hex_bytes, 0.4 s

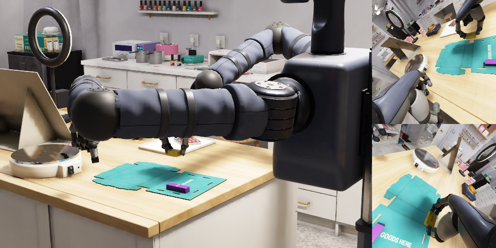R -36 458 1640, 0 100 0, -78 -1 62, 31, tips 14 24 124, 23 70 125, 6 70 125, -10 42 56, -22 42 51. L -233 430 1448, 0 100 0, 21 0 -98, 27, tips 16 -18 106, 16 -76 107, 6 -44 74, -10 -40 66, -22 -39 60. Base. Camera 538, 0 23 97, 100 2 0

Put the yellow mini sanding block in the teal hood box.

AE14E3951804800710D35800800800800800800800800800800800800800800800800800800800800800B80800800800800800800800800800800800800800800800800800800
